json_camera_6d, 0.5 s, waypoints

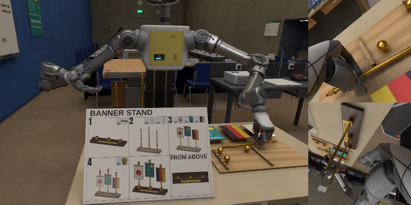R -302 -118 1056, 94 -28 -18, 33 84 44, 104, tips 9 -10 133, 25 112 135, 7 113 135, -11 113 131. L 496 195 1006, -3 95 30, -12 -30 95, 0, tips 18 -43 122, 19 -61 122, 7 -47 72, -11 -45 64. Base. Camera 509, 2 -95 -31
{"right": {"position": [-0.302, -0.118, 1.056], "rotation": [-0.029, 0.470, -0.882, 0.326, 0.839, 0.436], "gripper": 0.104, "thumb": [0.009, -0.010, 0.133], "index": [0.025, 0.112, 0.135], "middle": [0.007, 0.113, 0.135], "ring": [-0.011, 0.113, 0.131]}, "left": {"position": [0.496, 0.195, 1.006], "rotation": [-0.992, 0.009, -0.122, -0.119, -0.300, 0.946], "gripper": 0.000, "thumb": [0.018, -0.043, 0.122], "index": [0.019, -0.061, 0.122], "middle": [0.007, -0.047, 0.072], "ring": [-0.011, -0.045, 0.064]}, "base": [0.000, 0.000, 0.000]}

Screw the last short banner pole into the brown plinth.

{"right": {"position": [-0.302, -0.118, 1.056], "rotation": [-0.029, 0.470, -0.882, 0.327, 0.839, 0.436], "gripper": 0.104, "thumb": [0.009, -0.010, 0.133], "index": [0.025, 0.112, 0.135], "middle": [0.007, 0.113, 0.135], "ring": [-0.011, 0.113, 0.131]}, "left": {"position": [0.497, 0.142, 0.989], "rotation": [-0.993, 0.009, -0.121, -0.118, -0.301, 0.946], "gripper": 0.000, "thumb": [0.020, -0.066, 0.110], "index": [0.024, -0.040, 0.110], "middle": [0.007, -0.048, 0.068], "ring": [-0.011, -0.046, 0.060]}, "base": [0.000, 0.000, 0.000]}
